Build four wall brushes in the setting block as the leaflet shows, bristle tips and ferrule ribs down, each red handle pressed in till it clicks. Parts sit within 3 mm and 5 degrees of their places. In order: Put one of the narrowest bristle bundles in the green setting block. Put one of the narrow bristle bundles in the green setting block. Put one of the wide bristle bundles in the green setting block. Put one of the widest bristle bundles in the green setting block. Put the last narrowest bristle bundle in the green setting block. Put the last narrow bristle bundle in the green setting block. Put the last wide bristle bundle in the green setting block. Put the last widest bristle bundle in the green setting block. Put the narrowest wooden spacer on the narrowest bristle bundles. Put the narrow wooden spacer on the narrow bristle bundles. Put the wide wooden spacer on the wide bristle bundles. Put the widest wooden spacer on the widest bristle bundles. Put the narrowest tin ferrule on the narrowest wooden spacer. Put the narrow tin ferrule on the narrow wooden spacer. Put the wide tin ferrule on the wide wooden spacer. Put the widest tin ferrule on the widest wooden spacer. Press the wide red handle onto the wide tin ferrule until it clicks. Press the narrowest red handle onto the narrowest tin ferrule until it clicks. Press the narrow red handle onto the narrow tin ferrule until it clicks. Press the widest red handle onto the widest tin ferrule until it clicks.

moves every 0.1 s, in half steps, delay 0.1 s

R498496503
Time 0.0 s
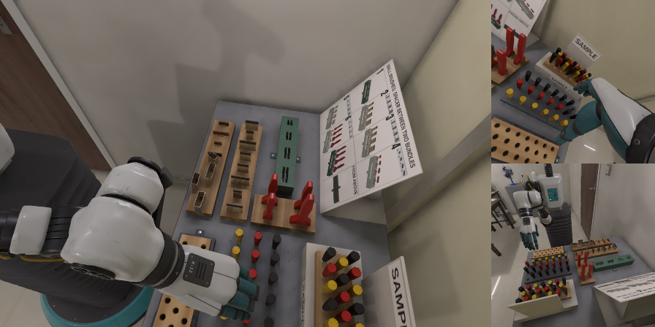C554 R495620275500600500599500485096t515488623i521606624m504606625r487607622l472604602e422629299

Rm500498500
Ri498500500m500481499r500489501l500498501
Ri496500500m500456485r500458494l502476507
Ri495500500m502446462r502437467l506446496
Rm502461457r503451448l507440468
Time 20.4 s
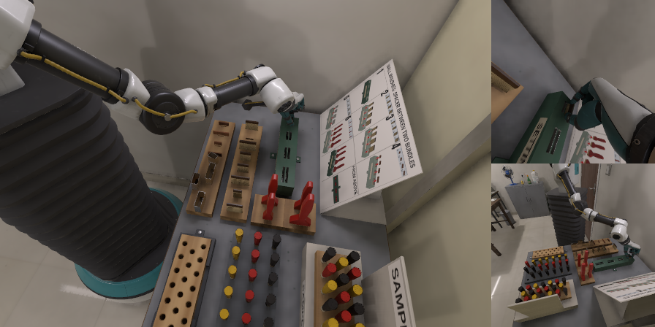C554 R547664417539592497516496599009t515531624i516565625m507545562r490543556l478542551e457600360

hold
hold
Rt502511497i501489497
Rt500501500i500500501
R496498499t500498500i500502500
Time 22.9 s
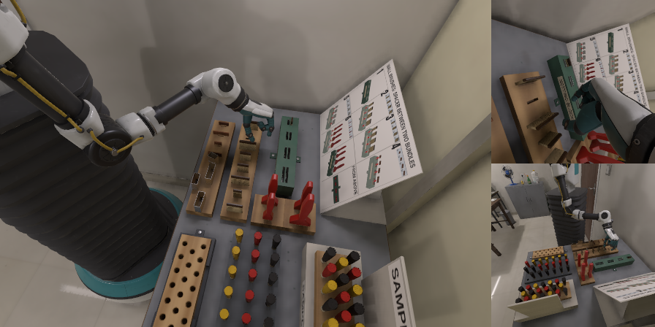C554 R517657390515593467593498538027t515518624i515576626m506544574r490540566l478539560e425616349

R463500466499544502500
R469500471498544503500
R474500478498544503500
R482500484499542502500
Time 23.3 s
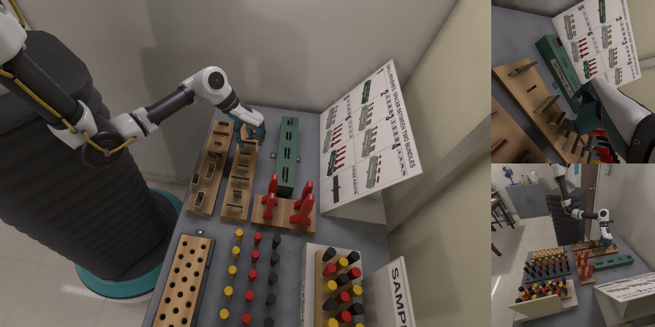C554 R510657383504593464600499509027t515518624i515576626m506544574r490540566l478539560e421617349

R487504490497536500500
R494518495497522500500
R497532500
R497536500
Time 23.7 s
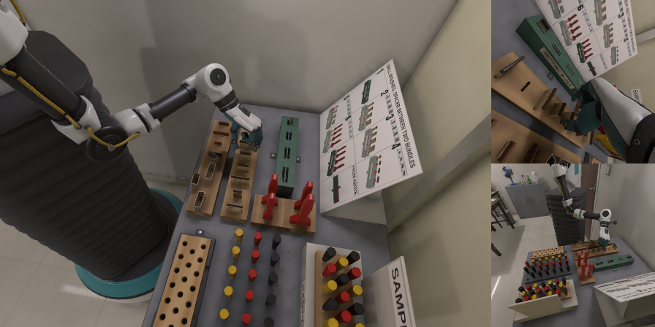C554 R507659380494593463599500485027t515518624i515576626m506544574r490540566l478539560e422616353

R499526502
R500512500
hold
hold
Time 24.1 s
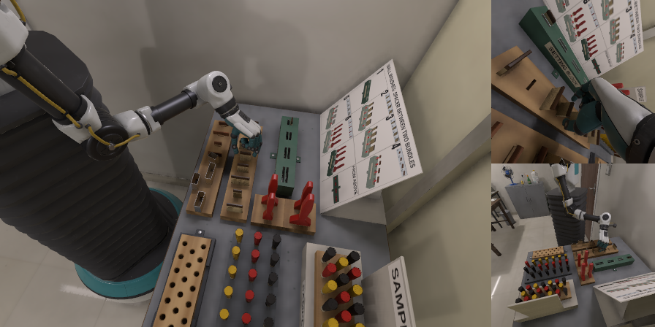C554 R507665380494593463599500485027t515518624i515576626m506544574r490540566l478539560e422616353

hold
R497498500t500510500i500490500
Rt500506499i500494499l501500499
Rt500503500i500496500l501500500
Rt500504499i500494499
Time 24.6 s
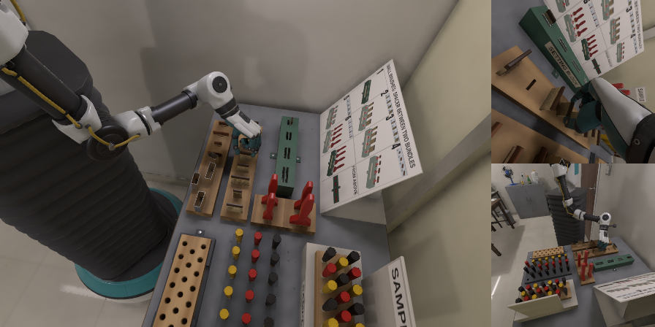C554 R507665380494593463599500485019t515523624i515570626m507544574r490540566l479539560e422616353

Rt501513497i501486497m500500497r500500498l500501498
Rt502521495i503480494r500500497l500500497
Rt502521494i503479493m500500497r500500497
Rt502521494m500500497r500500497l501500497
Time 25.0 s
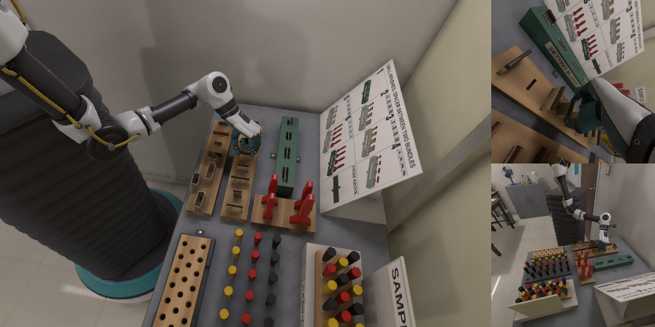C554 R507665380494593463599500485017t515524624i515569625m507544572r490541564l479539558e422616353

Rm500500497r500500497
R499496502t502521494m500500497r500500497l501501498
R499480502m500500497r500500497l500500498
R499450502
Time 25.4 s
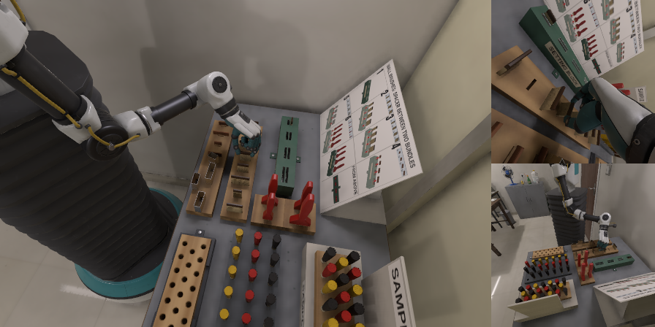C554 R507665380494593463599500485017t515524624i515568625m507544568r490540560l479540555e422616353

R500434503500494500500m500500497r500501497l500500498
R505440506500482500500
R513454510500468500500
R520464513500460500500t501521494m500501498r499501499l500501499
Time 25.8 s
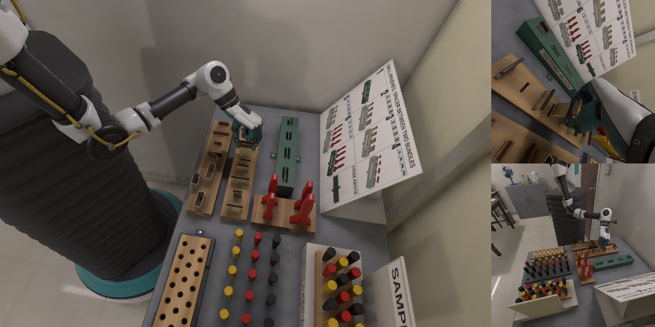C554 R508655381496593463599500489017t515524624i515568625m507544565r490541557l479540552e422616353

R526470518500456500500
R530478521500456500500
R536484523500454500500r500502499l500501499
R539490525501454498500
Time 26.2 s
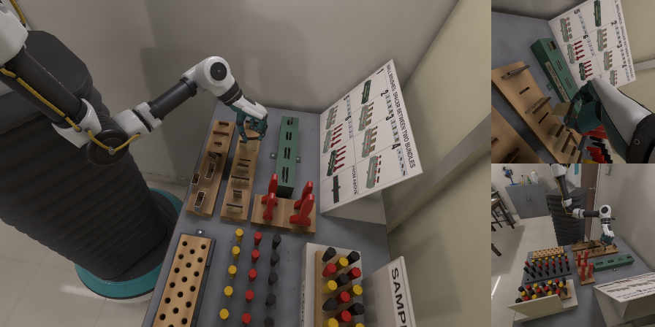C554 R513650384506593463599501517017t515524624i515568625m507545563r490542556l478541551e424617350

R540492526501456498500
R543496526501456498500
R545496527500456500500
R545498527500454500500
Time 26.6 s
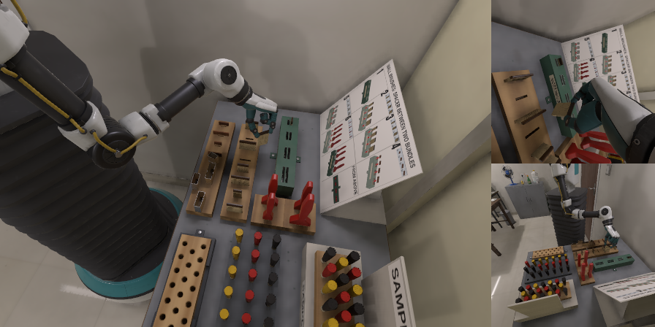C554 R522649389517593466589500545017t515524624i515568625m507545563r490543556l478542551e429616347

R545496527500454500500
R544496524503454500500
R543496526503456500500
R542498525501456498500
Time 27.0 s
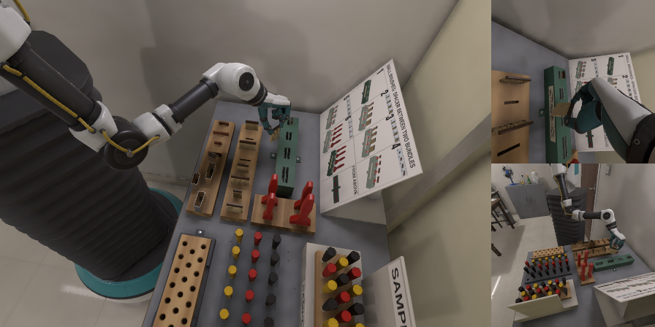C554 R531649394526593472572501569017t515524624i515568625m507545563r490543556l478542551e438613345

R538498522500456500500
R535498520500454500500
R531498516502454501500
R525500514501454498500
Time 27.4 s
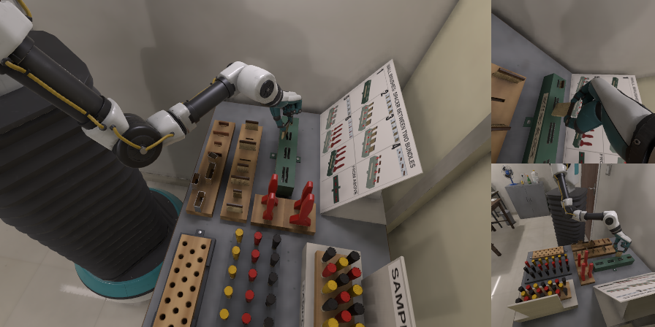C554 R539649398532593481549501587017t515524624i515568625m507545563r490543556l478542551e446609344

R518500509501458498500
R512498507501460498500
R506496502502472501500
R502496501502484501500
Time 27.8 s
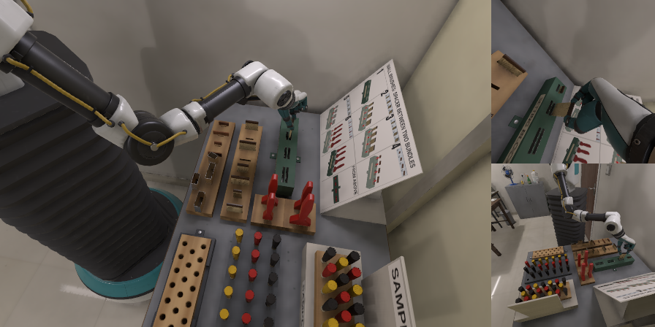C554 R544650401537592491522500597017t515524624i515568625m507545563r490543556l478542551e454605342

R497496500
hold
hold
hold
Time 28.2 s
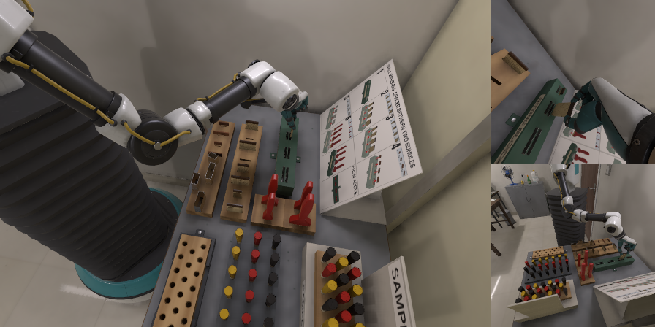C554 R544650401537593494515500599017t515524624i515568625m507545563r490543556l478542551e455604342

R497504500498500499500
R496512499
R496518499498500499500
R496518499498500499500
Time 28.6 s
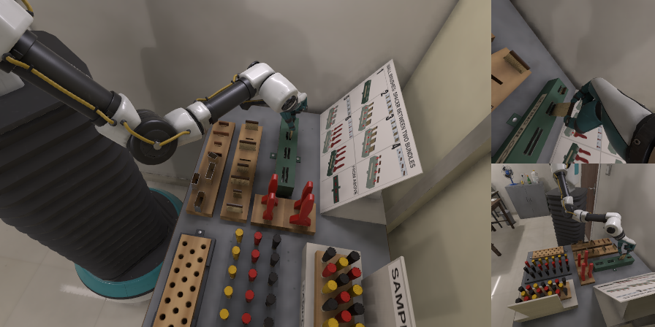C554 R544652401537593494515501599017t515524624i515568625m507545563r490543556l478542551e455604342

R497510500
hold
hold
hold
R497530500
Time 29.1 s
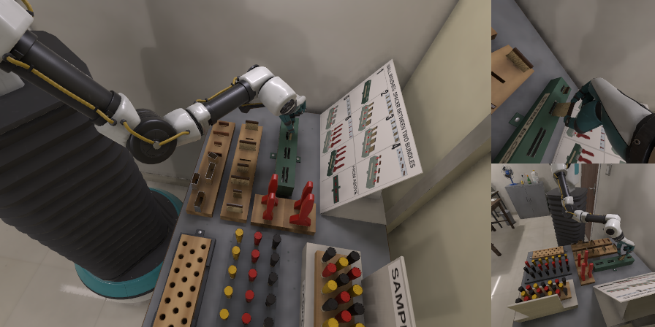C554 R544654401538592493515501599017t515524624i515568625m507545563r490543556l478542551e454605343

R497558500
R497562500
R499532502
R497512500
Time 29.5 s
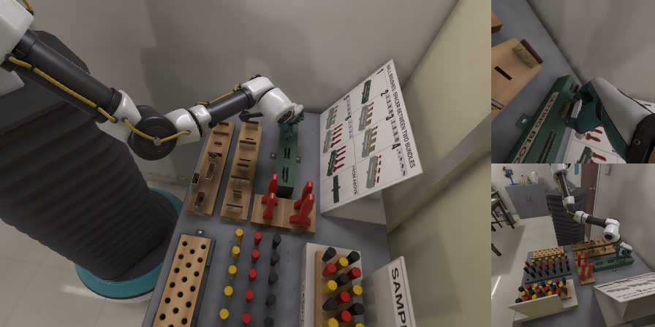C554 R544663401537592493515501599017t514524624i515568625m507545563r490543556l478542551e454605345

hold
hold
Rt500516496i503485496
R498496499t500506499i501495499
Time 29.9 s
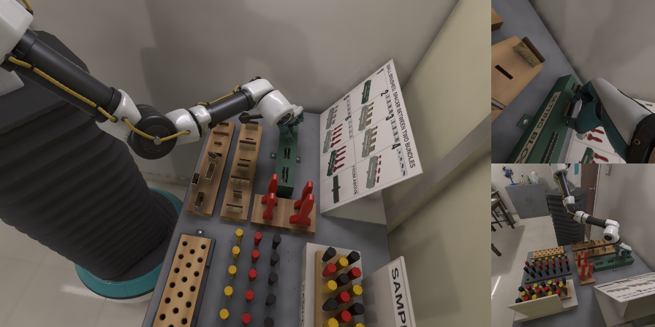C554 R544664401538592493515501599017t514524624i515568625m507545563r490543556l478542551e454605346

Rt500499500i500501500
R497492500t500497500i499503500
R497478500t501495500i500505500
R497464500t501490500i500511500m500499505r500498504l500499504
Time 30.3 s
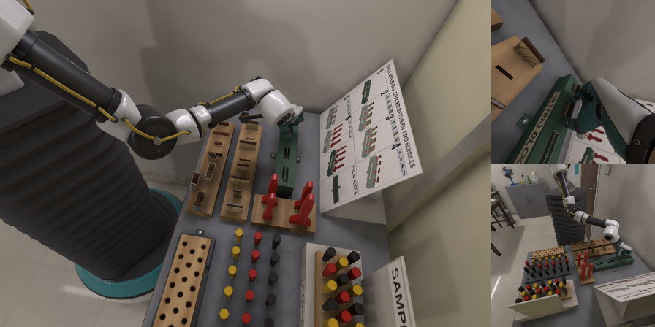C554 R544664401538592493515501599022t514521624i514571625m507545563r490543556l478542551e454605346

R493462502500506500500t501492500i501508500m500499506r500499503l500499503
R489472504502516501500m500500506r500498506l501498505
R481482508505528504500t500499500m499500506r500499504l500500503
R478486508506536505500m499500505r500500504l500500503
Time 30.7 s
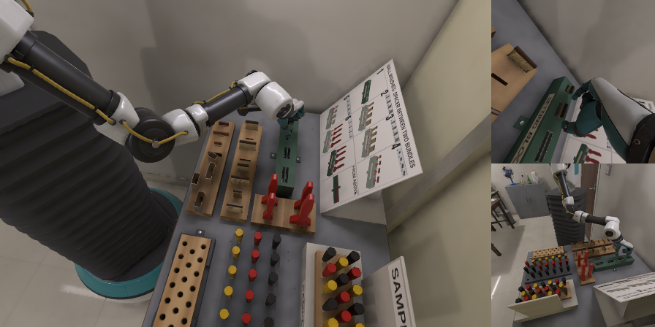C554 R543658401537593491521501598034t515513624i515580625m507544569r490541561l478540555e453606344

R473488512508542503500r500500502l500500503
R472490514506544502500m500500502r500500502l501500502
R468494515505544504500r500500502
R467492517505544504500r500500502l501500501
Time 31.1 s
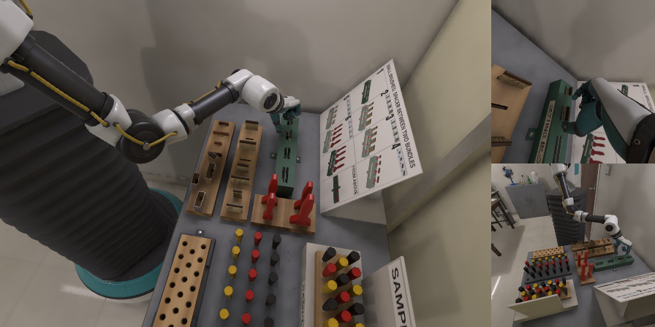C554 R538657403531594487547497588034t515513624i515580625m506544574r490541564l478540558e446609346

R462496516506544505500r500499501
R462496516506544505500r500499501l500499501
R462496516506544505500
R461496518505544504500
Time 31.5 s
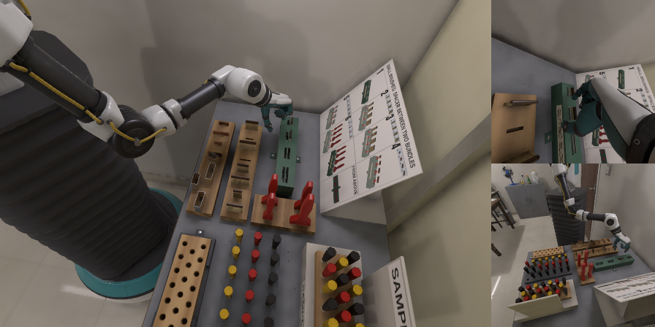C554 R531657406523596483570496571034t515513624i515580625m506544574r490540566l479539559e439612352

R459498517505544504500
R461498518505542504500
R462496516506542505500
R462496516506544505500
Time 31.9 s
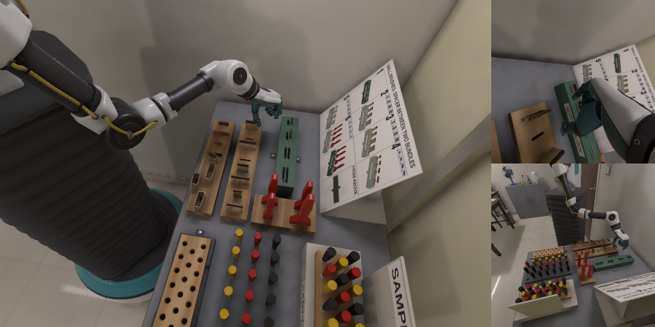C554 R524657409515597481587496548034t515513624i515580625m506544574r490540566l479539560e432613358

R466496514505544504500
R467498513505544504500
R470500512505542504500
R471500511508544503500
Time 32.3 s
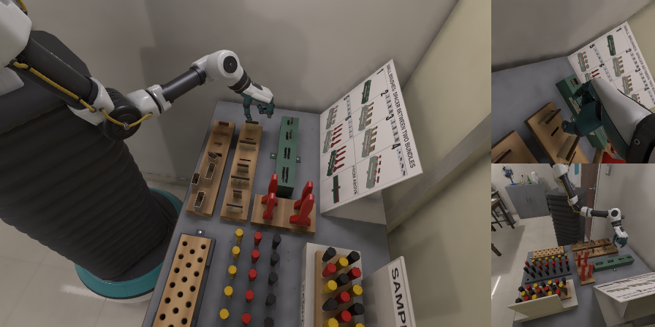C554 R518657412507598482598497521034t515513624i515580625m506544574r490540566l479539560e428612365

R477500510508544503500
R481498508506542505500
R486500505505534504500
R490502503503524502500
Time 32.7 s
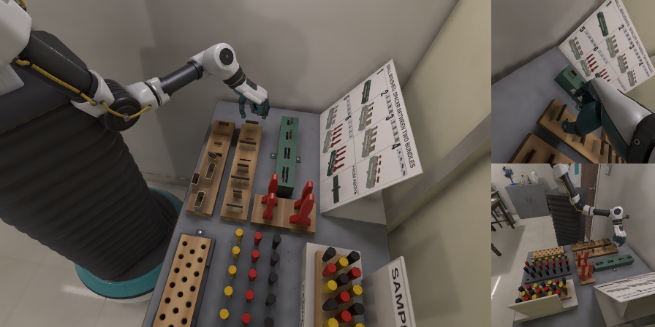C554 R513657414500599485600499493034t515513624i515580625m506544574r490540566l479539560e427611371

R494518501502512501500
R497532500
R497534500
R497524500500500500500
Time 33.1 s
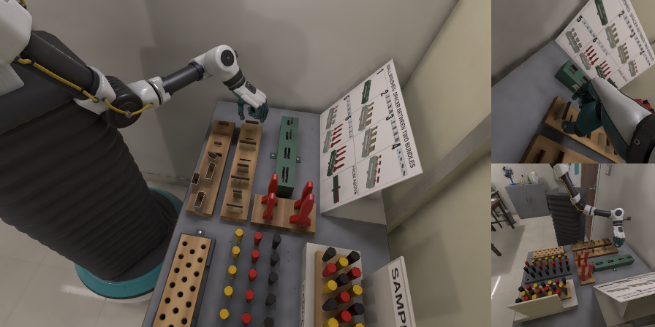C554 R513662414497599486599500485034t515513624i515580625m506544574r490540566l479539560e428610372

R497512500
hold
hold
hold
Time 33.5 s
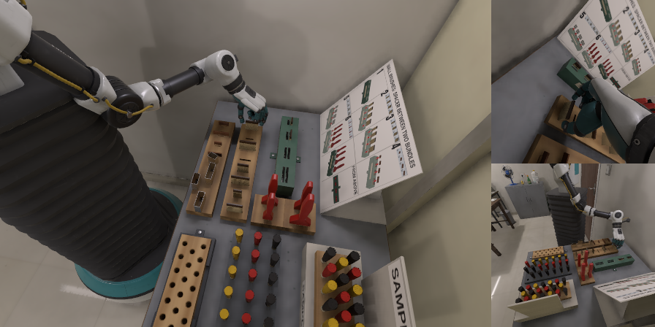C554 R513665414497599486599501485034t515513624i515580625m506544574r490540566l479539560e428610372

Rt500505500i500495500
hold
R497494500t500505500
Rt500504500i500496500
Rt500499500i500500501
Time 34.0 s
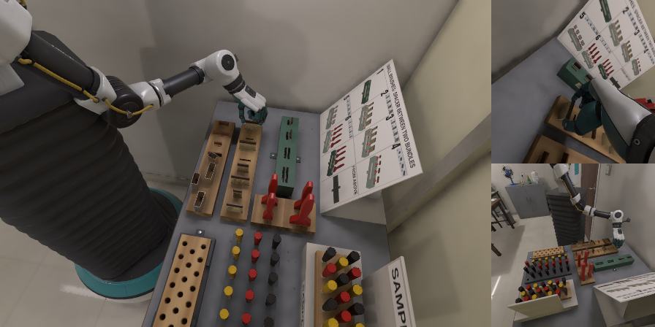C554 R513664414497599486599501485027t515517624i515576625m506544574r490540566l479539560e428610372

Rt500507499i500492499m500500499r500500499l500500499
Rt501516497i502484497m500500497r500500497l501500497
Rt501521495i502479495
Ri502481495m500500497r500500497l501501497
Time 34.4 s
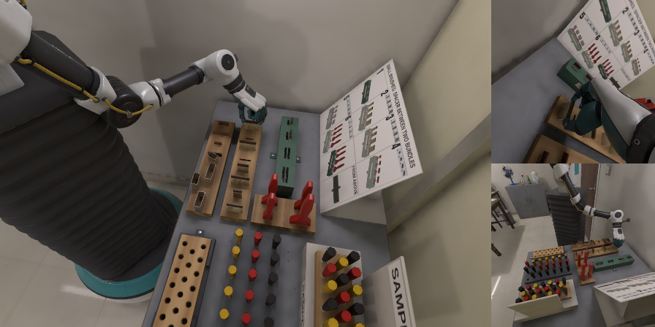C554 R512664414497599486599501485025t515519624i516574625m506544572r490540564l479539558e428610372

Rt502522495i502478495m500500497r500500497
Rm500500497r500500497l500500498
Rm500500497r500500497l500500498
R500480500m500500497r500500497l500500498
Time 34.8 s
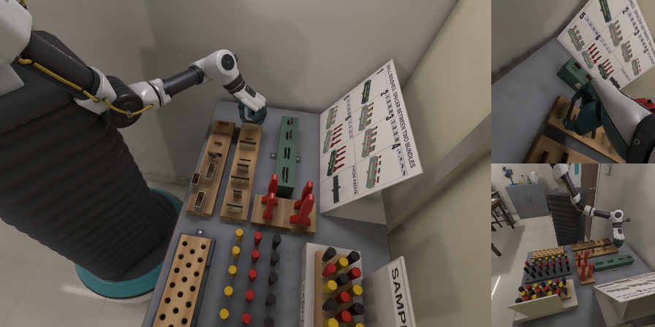C554 R512664414497599486599501485024t515519624i515573625m506544568r490540561l479540555e428610372

R500450500
R501434498500494500500m500500497r500501498l500501498
R503438492500482500500
R509456485498468499500
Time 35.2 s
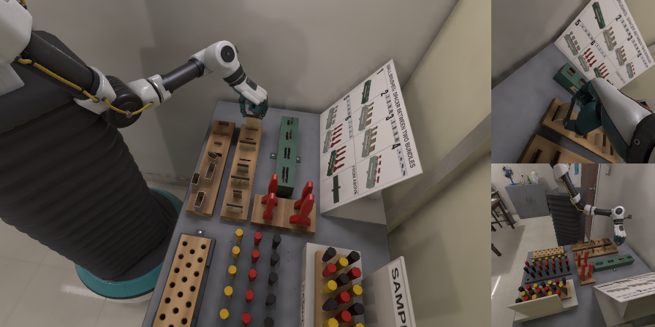C554 R513656414498599487599501487024t515519624i515573625m506544565r490541558l479540552e428610373

R514466478498460499500m500501498r499501499l500501499
R520472475500456500500
R523476470500456500500
R529482466500454500500t501522495r500501499
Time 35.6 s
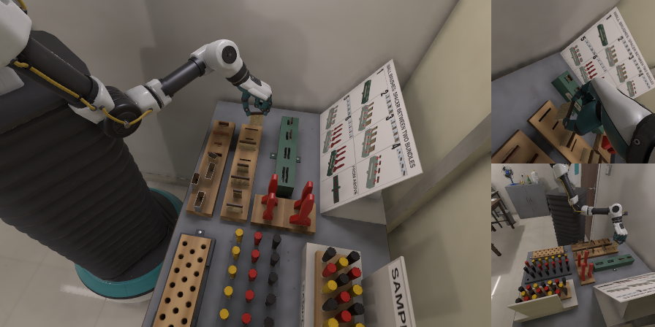C554 R516650410501599486599501513025t515519624i515573625m506545563r490542557l478542551e428612366

R530490465500456500500
R532494462500456500500
R535496459500454500500
R536496457502454501500
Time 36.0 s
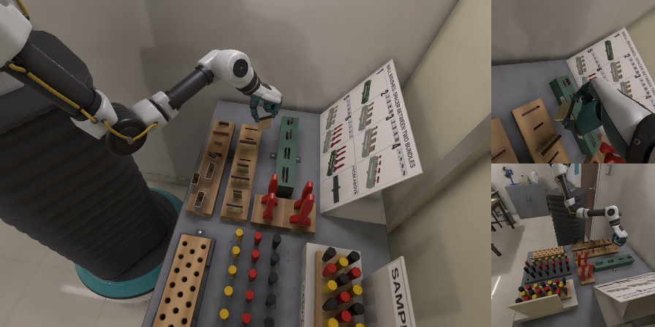C554 R523649403505599487591501542025t515519624i515573625m506545562r490542556l478542551e433613355

R538494458502456501500
R536496457501456498500
R536496457501456498500
R533496460500456500500
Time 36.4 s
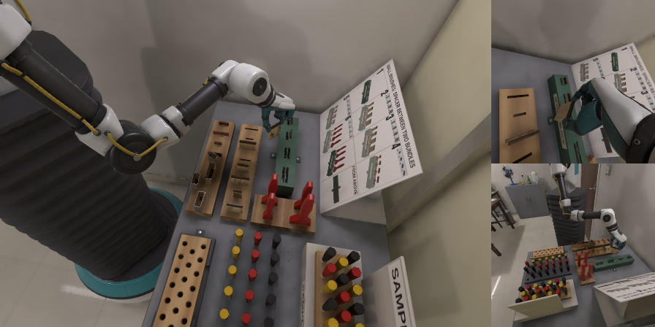C554 R530649395509599489574500567025t514519624i515573625m506545562r490542556l478542551e442611340

R534498463502454501500
R530498465502454501500
R529500466502456501500
R525498471500456500500
